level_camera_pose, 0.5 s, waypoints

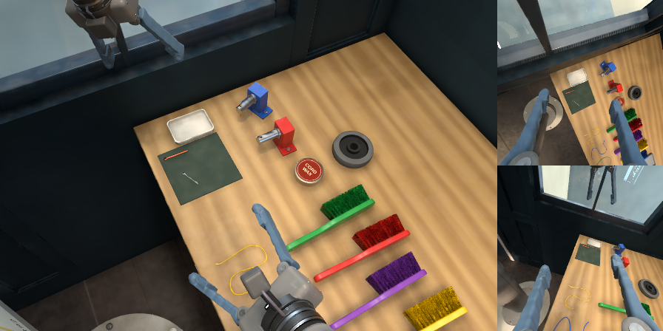R -14 588 199, -47 49 74, 67 -35 66, 124. L -183 547 552, 22 95 21, 98 -21 -6, 124. Camera 851, 2 86 50, 100 -2 0
R496647300453549574567465566124 L454637388522595521598479494124

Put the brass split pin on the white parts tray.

R504642293462569562569476568056 L453626385
